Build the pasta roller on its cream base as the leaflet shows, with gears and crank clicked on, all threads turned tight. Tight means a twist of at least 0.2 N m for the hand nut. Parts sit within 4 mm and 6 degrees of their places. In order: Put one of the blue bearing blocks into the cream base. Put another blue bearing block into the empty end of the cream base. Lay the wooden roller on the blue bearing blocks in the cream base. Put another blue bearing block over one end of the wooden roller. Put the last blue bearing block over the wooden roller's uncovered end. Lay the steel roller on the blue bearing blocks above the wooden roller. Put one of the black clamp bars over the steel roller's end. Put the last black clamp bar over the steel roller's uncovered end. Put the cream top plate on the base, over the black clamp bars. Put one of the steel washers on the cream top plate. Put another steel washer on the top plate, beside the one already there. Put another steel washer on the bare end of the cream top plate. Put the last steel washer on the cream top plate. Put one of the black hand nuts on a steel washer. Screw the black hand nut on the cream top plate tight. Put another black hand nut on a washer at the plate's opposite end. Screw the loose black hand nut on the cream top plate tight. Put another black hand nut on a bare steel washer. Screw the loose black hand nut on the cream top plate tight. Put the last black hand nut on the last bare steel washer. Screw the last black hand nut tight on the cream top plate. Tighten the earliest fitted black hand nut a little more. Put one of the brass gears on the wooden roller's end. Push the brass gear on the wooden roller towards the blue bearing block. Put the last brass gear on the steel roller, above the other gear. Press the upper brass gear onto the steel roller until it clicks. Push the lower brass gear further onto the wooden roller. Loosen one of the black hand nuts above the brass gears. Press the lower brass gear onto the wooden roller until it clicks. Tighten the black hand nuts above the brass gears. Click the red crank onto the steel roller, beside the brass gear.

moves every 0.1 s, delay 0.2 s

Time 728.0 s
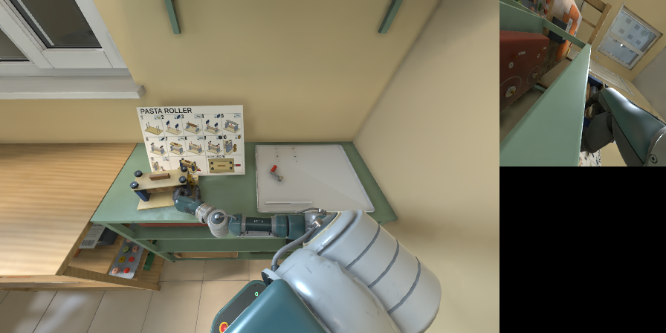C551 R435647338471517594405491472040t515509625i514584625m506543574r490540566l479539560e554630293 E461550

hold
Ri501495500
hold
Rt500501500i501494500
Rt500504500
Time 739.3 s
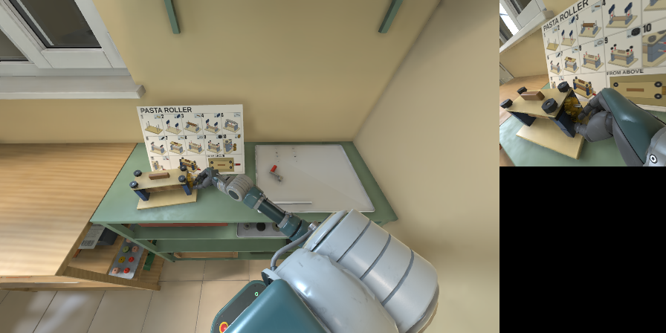C551 R444645343417553486484500599000t515536625i516557625m506543574r490540566l479539559e555635278 E461550

R500500498
hold
hold
hold
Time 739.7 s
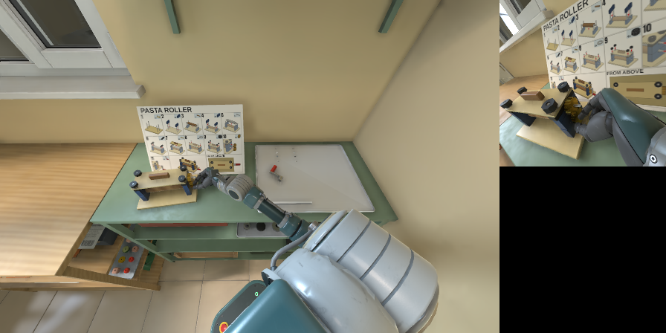C551 R444645343417553486484500599000t515536625i516558625m506543575r490540566l479539559e555635278 E461550

R502500500
R504499502
R503499507
R500499510
R497499506i499500500
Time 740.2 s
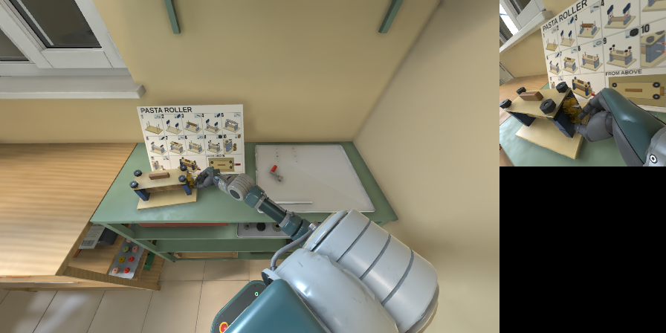C551 R445645344417553486484500599000t515536625i516558625m506543575r490540566l479539559e556634279 E461550

R494499500
R492500497
R490501497
R488502496i500500501
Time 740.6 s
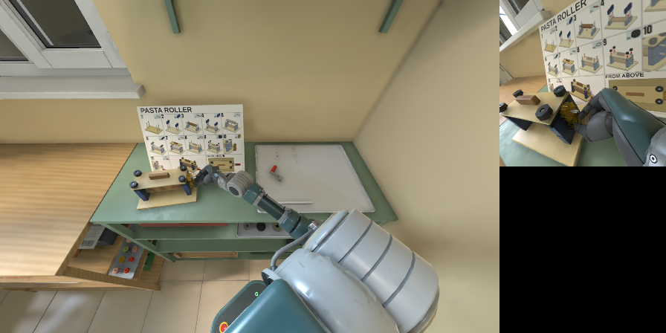C551 R444645347417553486484500599000t515536625i516558625m506543575r490540566l479539559e554634281 E461550

R486503496i500501501
R487503495500499501500t500503499
Ri500504501
Rt500505498
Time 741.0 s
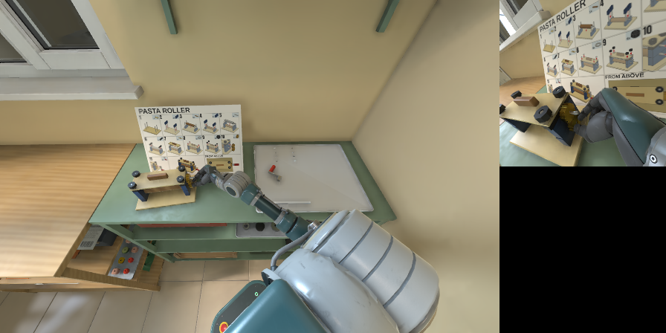C551 R441645347417554487485500599001t515532625i516555625m506543575r490540566l479539559e550635281 E461550

Ri499505501
R489502495t499506499
R498500496i499505502
R508499497t500507498i500499500m500500499r500500499
R508499499t501510497i501490497m500500497r500500497l500501498
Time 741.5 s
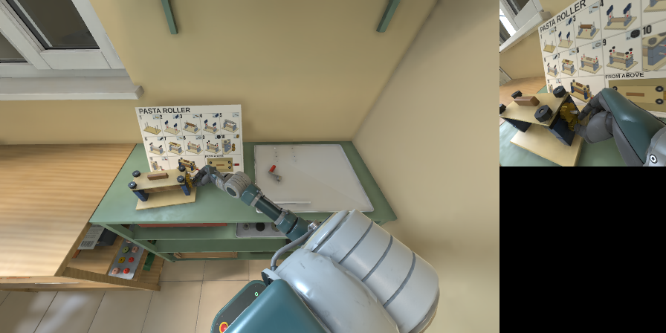C551 R442645347416553487485500599001t515534625i516557625m506543575r490540566l479539559e551635280 E461550

Rt501510497i502487496l501500497
Rt500495502i500503501m500500501r500500501l500500501
Rr500500502l500500502
Rt500495501i499505501l500500502
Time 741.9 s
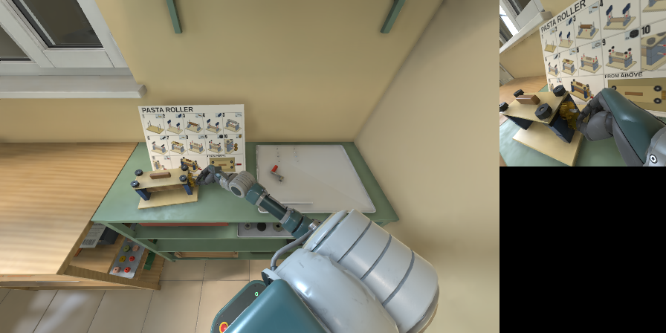C551 R446645347416553486484500599000t515541623i517553624m506543572r490540564l479539557e556634281 E461550

hold
R501499499
R502499499
hold
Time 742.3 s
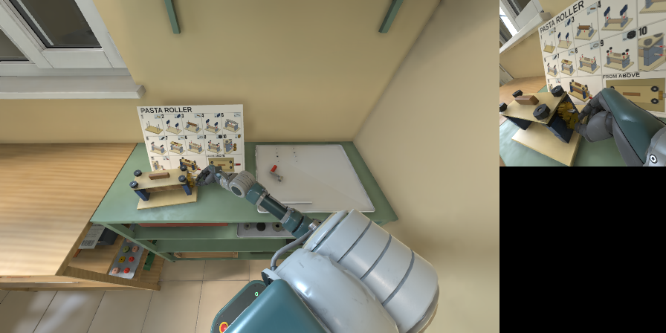C551 R446645347416553486483500599000t515536624i516557625m506544574r490540566l478539560e557633281 E461550

hold
hold
R506489499500500499500t500495500i499506500
R510475500500500498500t500489500i499511500
R503459499502499493500t500487500i499513500
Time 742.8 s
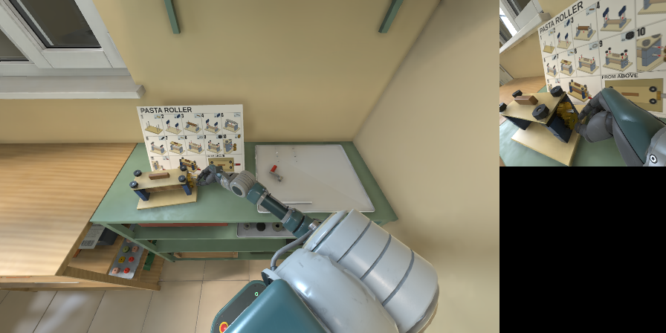C551 R447645347416553486483500599000t515536624i516558625m506544574r490540566l478539560e557633281 E461550

R491448498503499488500t500491500
R479443497504499483500e465489549
R472447495504499479500
R467461495505499475500
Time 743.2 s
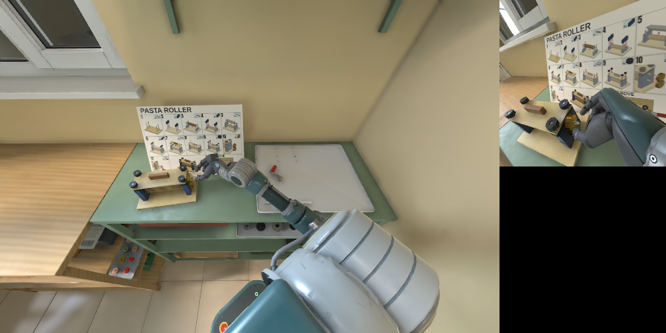C551 R447629347422561486483500598018t515524624i515570625m506544574r490540566l478539560e555631288 E461550

R462478494506499472500
R460495494506499470500
R459507494506499470500
R460512494506499472500
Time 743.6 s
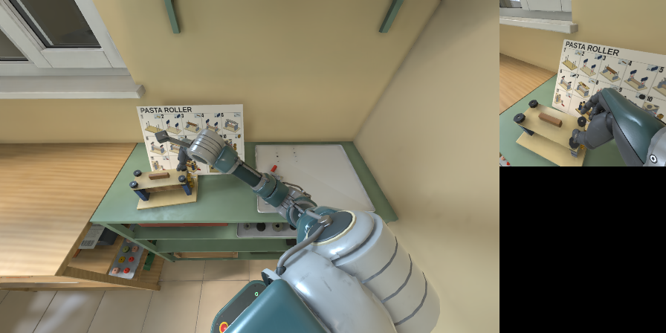C551 R434613345448585490480499598020t515522624i515571625m506544574r490540566l478539560e530622310 E461550

R463513494506499475500
R472510494504499480500
R481507496503499486500e473480504
R491503498502499493500e488486505
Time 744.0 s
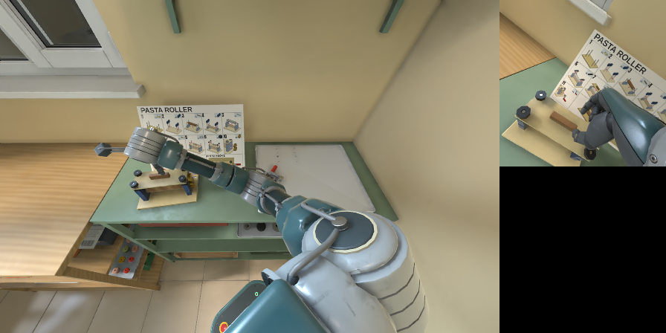C551 R418618343487599497478500598020t515522624i515571625m506544574r490540566l478539560e504611316 E461550

Re497494503
hold
hold
hold
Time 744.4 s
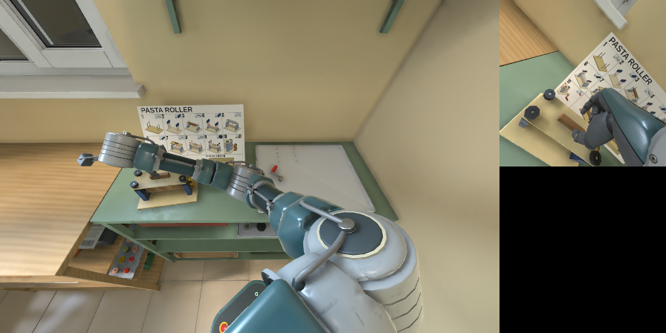C551 R414620342501600500477500597020t515522624i515571625m506544574r490540566l478539560e497605317 E461550

hold
hold
R499500498
R498500498
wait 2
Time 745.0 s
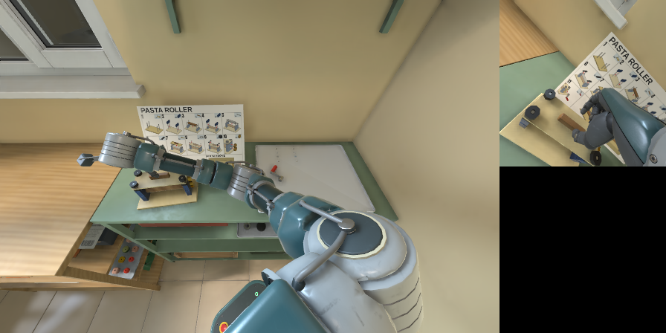C551 R413620342500600500477500597020t515522624i515571625m506544574r490540566l478539560e496605317 E461550

hold
R495505494500503500500t500501500i500499500
R491511491500506500500t501514497i502487497m500500498r500500499l500500499
R491515491500505500500t500502500i500498500m500500499r500501500l501500500
R495515495t501509498i501491498
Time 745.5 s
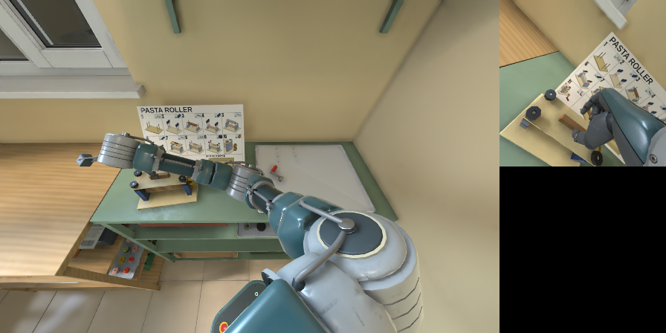C551 R412621341500600500479500598020t515522624i515571625m506544574r490540566l478539560e495605316 E461550

R498509498500501500500t502522492i503478492m500500498r500501498l500501498
R500503499t500503499i500496499m500500501r500499500l500500499
Rt499490503i499507502r500499501l500500501
Rt500499501i500499500r500500501l500499501
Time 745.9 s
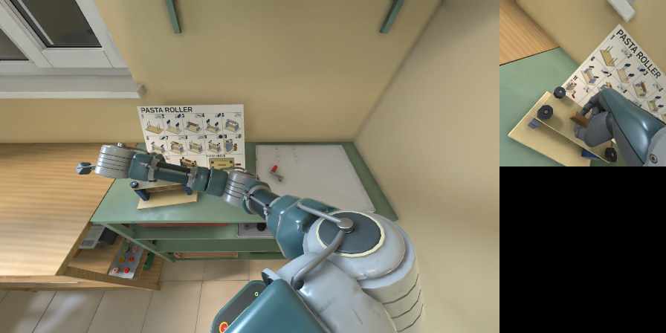C551 R410627339500600500483500599002t516536622i516561624m506543573r490541565l479539559e493607313 E461550

Rt502521493i503478492m500500498r500501498l500500499
R500499499t506541479i508460478m500500497r500500497l501500497
Rt506539476i509459473m500500497r500500497
Rt506539476i509459474m500500497r500500497l501501497
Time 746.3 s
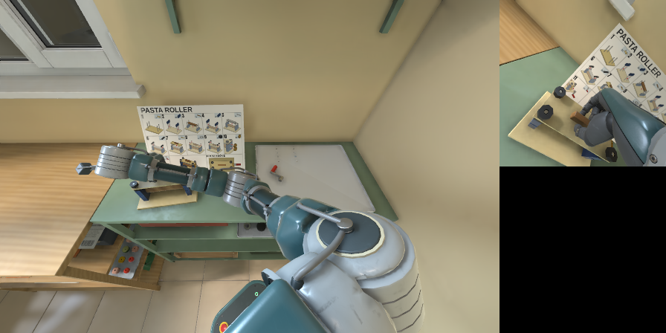C551 R410627339500600500483500599001t516536622i515562624m506543573r490540565l478539559e493607313 E461550

Rm500500497r500500497
Ri509459473m500500497r500500497l500500498
Rm500500497r500500497l500500498
hold
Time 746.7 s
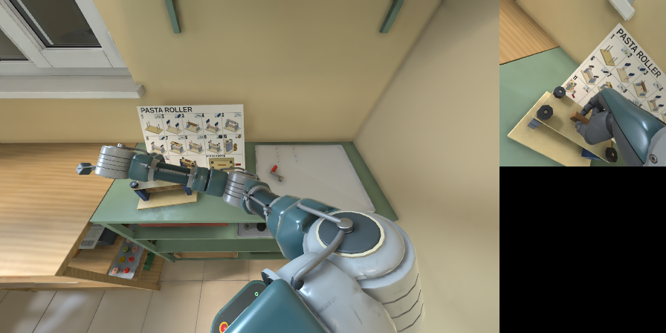C551 R410627339500600500483500599000t516539622i516561624m506543569r490540561l479540555e493607313 E461550

Rm500500497r500501497l500501498
hold
hold
Rm500501498r499501499l500501499
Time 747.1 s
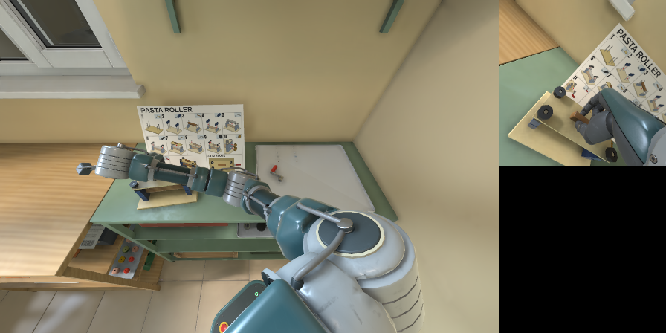C551 R410627339500600500483500599000t516539622i516561624m506544565r490541558l479540552e493607313 E461550

R500498498
hold
Rm500501499r500502499
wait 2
R503498497
R507498496
R511498495
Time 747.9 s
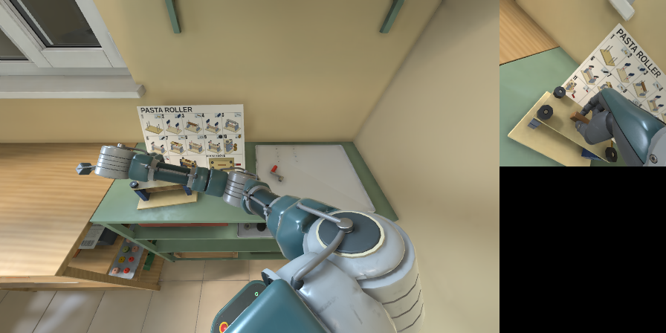C551 R410627339500600500483500599000t516539622i516561624m506545563r490543556l478542551e493607313 E461550

R514498493t504535478i509455471
R517498492
R520498492t503532478i509452471
R521499492
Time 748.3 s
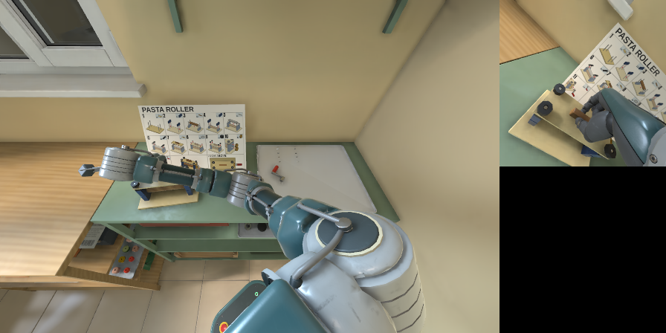C551 R414627337499600500483500598000t520546620i516568625m506545562r490543556l478542551e498609313 E461550

R521500492t501525482
R520500491
R520501491t499518488i510441470
R519503490t499513491
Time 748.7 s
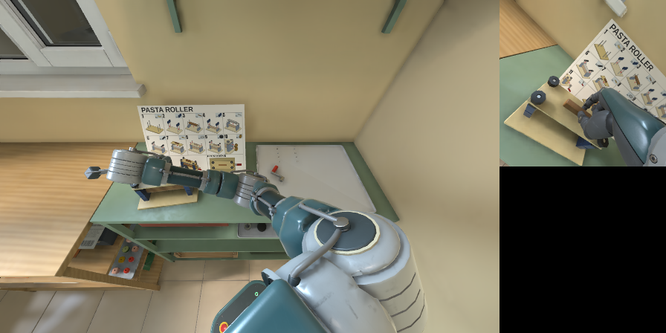C551 R420626335499600501482499598000t522558613i516577625m506545562r490543556l478542551e502611313 E461550

R519504489
R518504488
R516504488
R512502489t499507494i511449472e508502501
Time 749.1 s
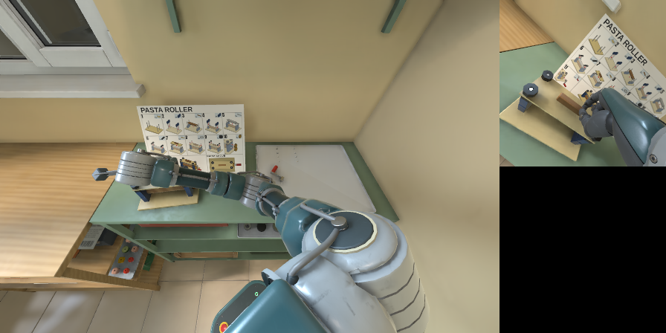C551 R425626334499600501483499599000t522562612i515581625m506545562r490543556l478542551e506613313 E461550

R507501496t495512492i507469480
R503502499t487478513i496518509m500498512r500497510l501497508
Ri497516509
Ri498511506
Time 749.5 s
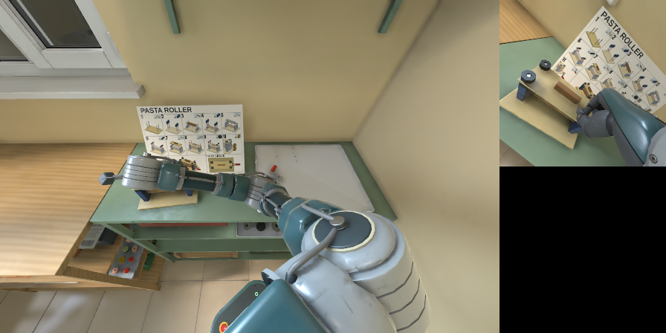C551 R429627332500600500483500599000t528559612i519544617m507545563r490543556l478541551e508614315 E461550

Rt488486506i499503502r500500503
Rt495497501i500497500
Rt499500500i500497500
R499496499500496500500t500490500i499507500
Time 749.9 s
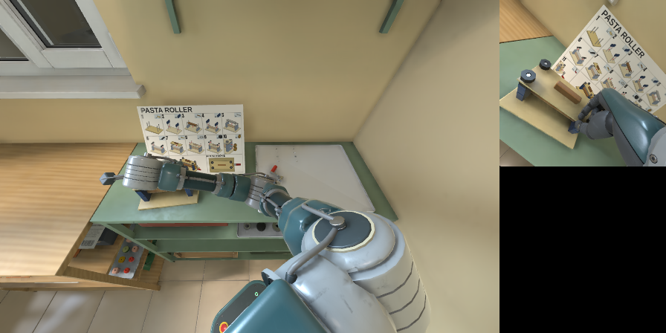C551 R429627332500600500484500599000t515540624i516557625m507543574r490540566l479539559e509614315 E461550

R498490498500491500500t500484500i499514500
R498488499500484500500t500484500i499515500
R499490499500478500500
R499493499500474500500
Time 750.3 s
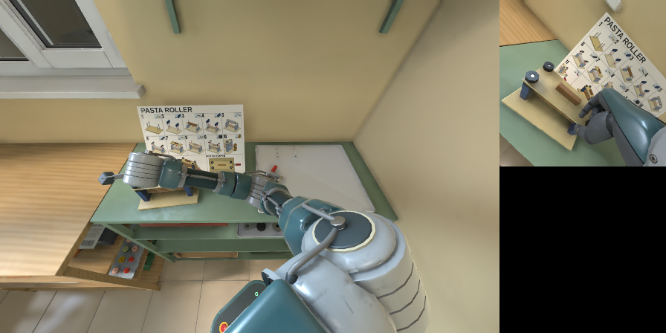C551 R429625332500600500475500597009t515529624i515564625m507543574r490540566l479539559e509614316 E461550

R499496500500473500500
R499497500500472500500
R499498500500472500500
R499498500499472500500
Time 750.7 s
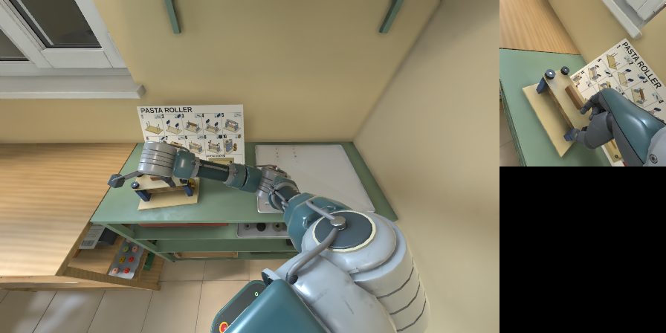C551 R428622332500600500440500580020t515523624i515571625m507543574r490540566l479539559e516611320 E461550

R499498500499472500500
R499498500500473500500
R500498500500475500500
R500498500500480500500
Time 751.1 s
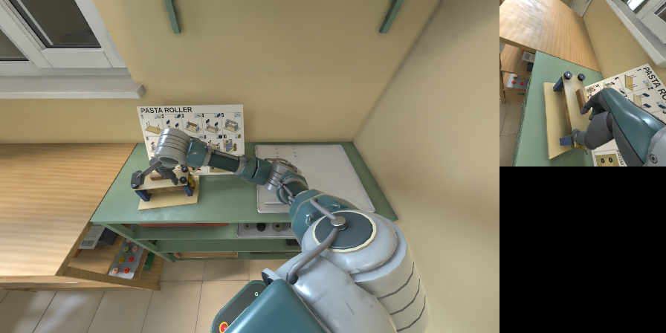C551 R428621333500600500413500549020t515522624i515571625m507543574r490540566l479539559e524608323 E461550

R500499500500485500500
R500499499500491500500
hold
hold
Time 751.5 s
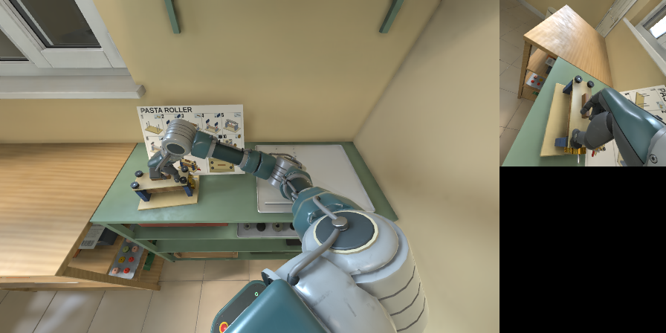C551 R428621333500600501403500523020t515522624i515571625m507543574r490540566l479539559e527605325 E461550

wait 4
R500500498
hold
R500500498
hold
hold
R508500501500503500500
R517500503499505500500
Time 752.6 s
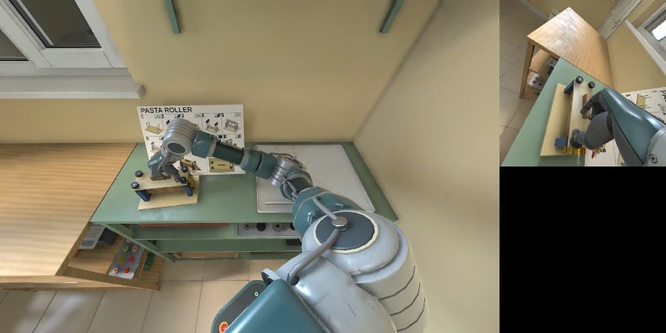C551 R428621333500600500402500522020t515522624i515571625m507543574r490540566l479539559e527605326 E461550

R521503504499506500500
R518508504500506500500e520500499
R511513502500504499500
R504515500
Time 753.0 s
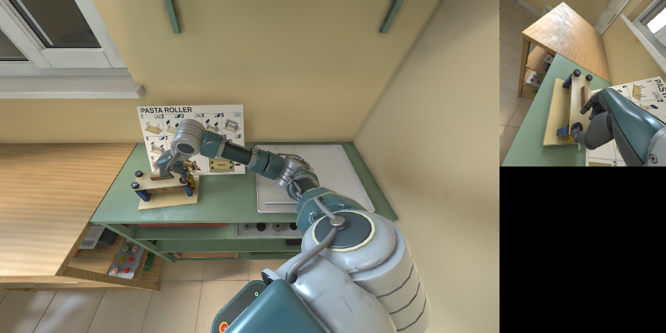C551 R434622335499600500404500529020t515522624i515571625m507543574r490540566l479539559e533606325 E461550

R500510499
hold
hold
hold
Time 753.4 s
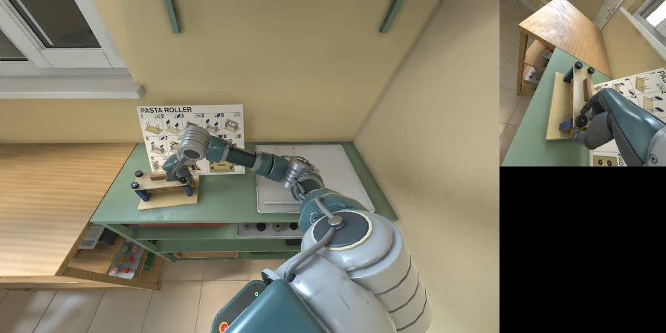C551 R436627336500600499405501531020t515522624i515571625m507543574r490540566l479539559e537606324 E461550

R503499497
R506499495
R508501495
R508502495
R509502495
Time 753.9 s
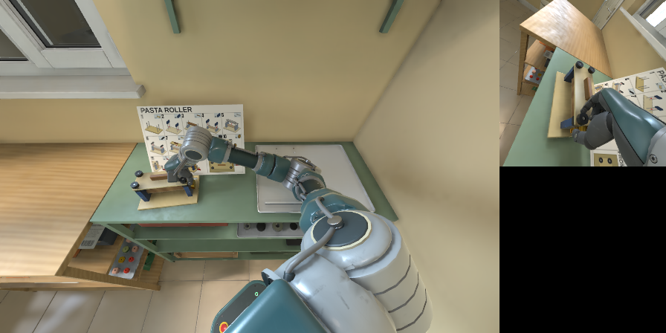C551 R438627335500600500405500531021t515522624i515574626m507543574r490540566l479539559e538606324 E461550

R510503495i501493499
R511504494i501489499
R513504494i502484499
R514504493i502479499
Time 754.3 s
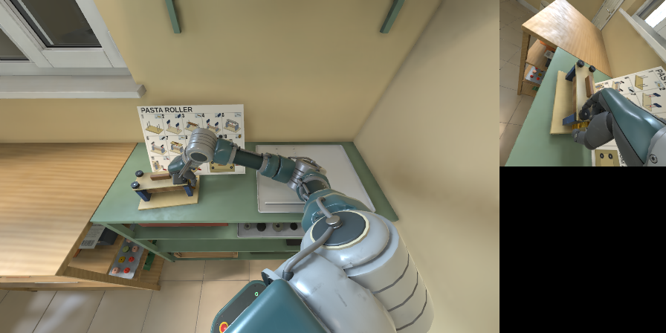C551 R441627334499600500405499531026t515522624i514584626m507543574r490540566l479539559e542607324 E461550

R515504492i503472498
R517504492i503466497
R518504491i504459496
R520504491i505451495
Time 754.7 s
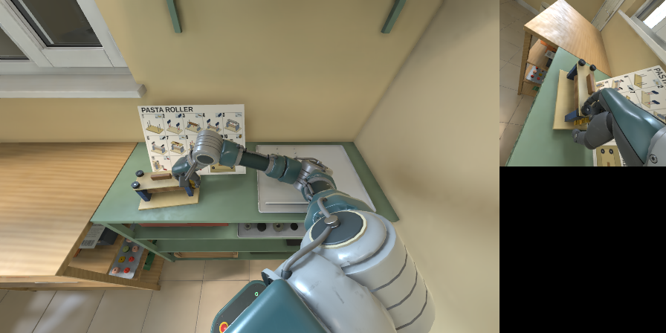C551 R445627332498600500405498531032t515522624i513596625m507543574r490540566l479539559e547606322 E461550

R521502496i503449492
R513501497i500496499
R506501496i498517505
R505501495i497521506
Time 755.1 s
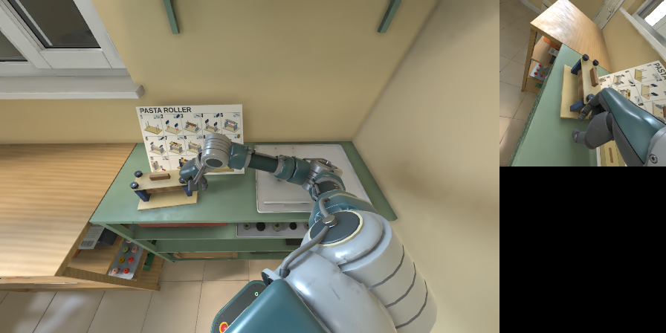C551 R451628330500600500405500531009t515522624i518549619m507543574r490540566l479539559e552605322 E461550

R507499495i498513503
R507499496
R505499497i500502500
R502500497
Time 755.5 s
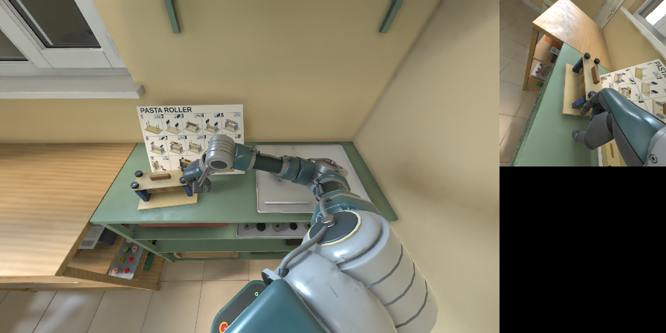C551 R454628329500600500405500531019t515523624i515570625m507543574r490540566l479539559e556604321 E461550

R500500498
hold
hold
R498490498501505499500t500503500i500498500
R495479498502510498500t500508500i500492500
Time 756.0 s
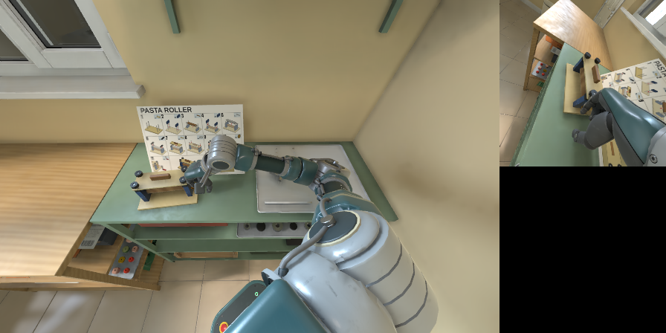C551 R455628328500600500405500531020t515522624i515571625m507543574r490540566l479539559e557604321 E461550

R492471498504514497500t500512500i500489500
R492468498504515496500t500511500i501488500
R493472498503513496500t501506498i501494498
R495479498503509497500t502522492i504478491m500500497r500500498l500501498
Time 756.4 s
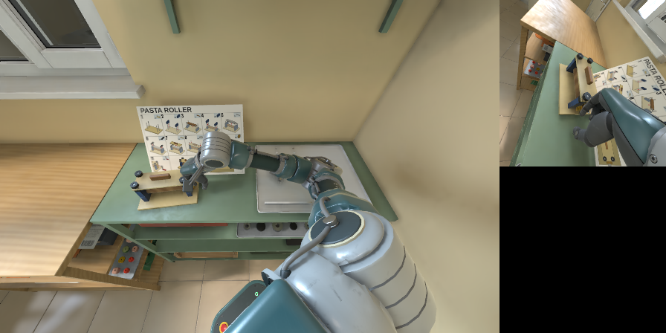C551 R453621328503600502410502543010t515529624i515564626m507543574r490540566l479539559e550604323 E461550

R498489498502505499500t500502500i500499500m499500500r499500500l500501500
R499496498t501510497i501490497m500500499r500500499
Rt500504499i500495499m500500497r500500497l501500497
Rt500495502i499505502m500500501r500500501l500500501
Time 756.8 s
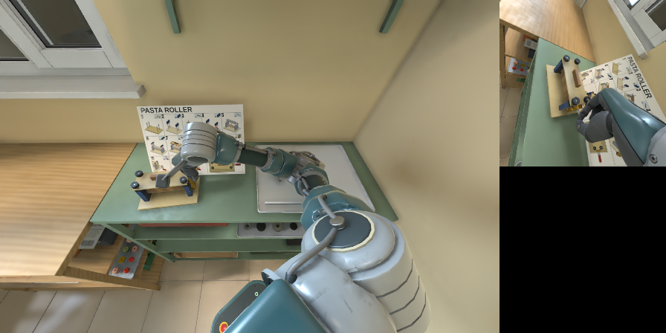C551 R452612328507600505417503556000t516541622i518552623m506543573r490540565l479539558e540602327 E461550

Rt500498501i500502501m500500501r500500501l500500501
Rt500498501i500503501m500500503r500500502 B507506500
Rt500499501i500502501r500500501 B518516500
R497500499500500499500i499502501 B530527499
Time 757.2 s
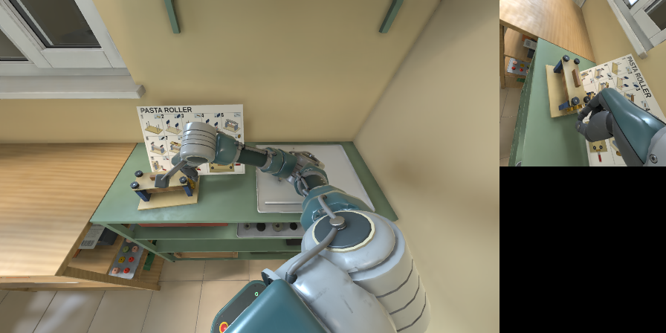C551 R451612328507600505417503556000t515538624i516555625m506543573r490540565l479539559e539602327 E461550

B537532499
R497501500 B538533499
B533528500
B521518500
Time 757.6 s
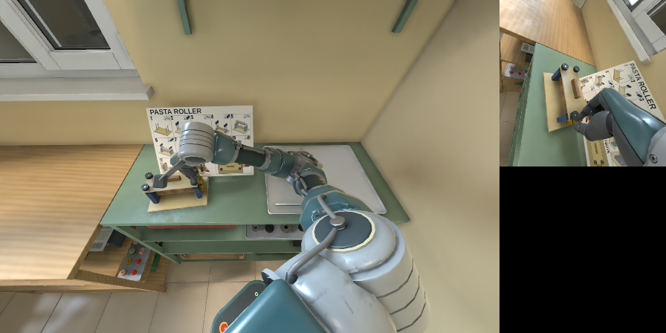C551 R451612328508600505417504556000t515537625i516557626m506543574r490540566l479539559e538603327 E461550

B508506500
hold
hold
hold
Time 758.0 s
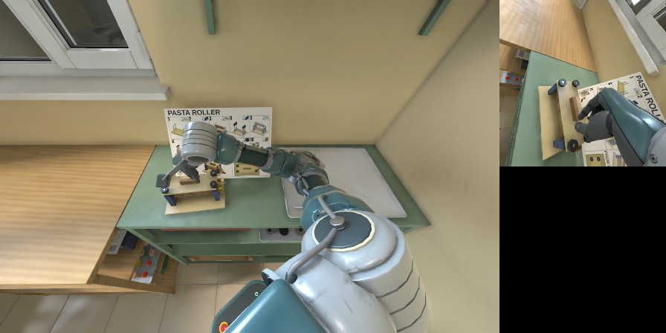C551 R453612328508600505417504556000t515537625i516557626m506543574r490540566l479539559e542602326 E461550

hold
hold
hold
hold
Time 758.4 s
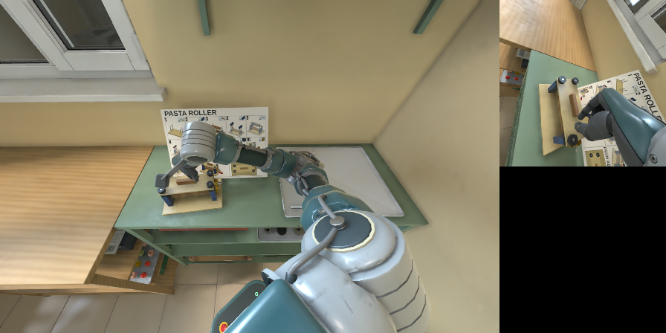C551 R451612328508600505417504556000t515537625i516557626m506543574r490540566l479539559e539602327 E461550

hold
hold
R489495499501501500500
R476491499501502500500
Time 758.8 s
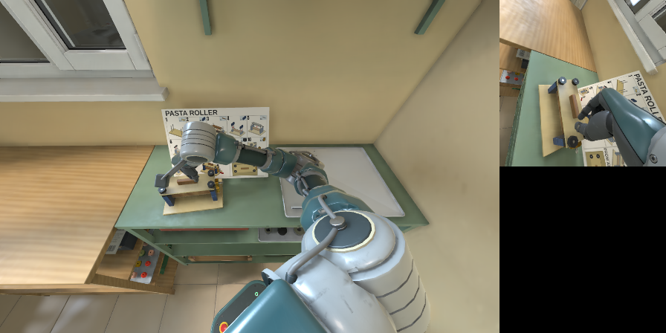C551 R452612328508600505417504556000t515537625i516557626m506543574r490540566l479539559e539602327 E461550

R463486499501503500500
R454484500502505500500
R449485500503507499500
R447491500504509499500
